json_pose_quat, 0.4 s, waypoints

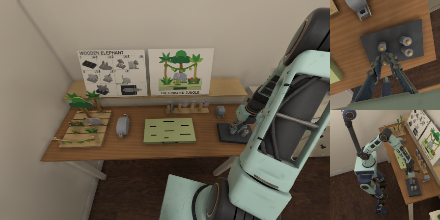R 464 -161 94, 0 0 -100, 14 -99 0, 22. Base. Camera -6 153 747, 61 15 -78, 24 -97 0
{"arm": {"position": [0.464, -0.161, 0.094], "rotation": [0.000, -0.997, -0.072, 0.000], "gripper": 0.022}, "base": [0.000, 0.000, 0.000]}

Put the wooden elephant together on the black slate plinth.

{"arm": {"position": [0.463, -0.161, 0.086], "rotation": [0.000, -0.998, -0.068, 0.005], "gripper": 0.009}}
